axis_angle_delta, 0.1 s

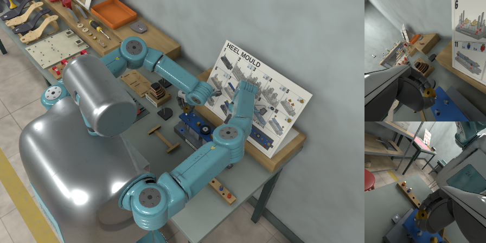R 509 -122 133, -1 0 -100, -99 -16 1, 22, tips 15 27 124, 24 63 126, 6 64 125. L 510 114 134, 0 2 -100, -11 -99 -2, 21, tips 15 -29 124, 24 -65 125, 6 -64 125. Base. Camera -103 -566 1176, 41 48 -78, 75 -66 -1

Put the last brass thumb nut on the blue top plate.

right position: 0.0 0.0 -0.7; gripper: 0.7; thumb: 0.2 1.4 -0.3; index: -0.1 -0.8 -0.2; middle: 0.0 -0.5 -0.2
left position: 0.0 0.0 -0.7; gripper: 0.6; thumb: 0.2 -1.4 -0.4; index: -0.1 0.9 -0.2; middle: 0.0 0.4 -0.2
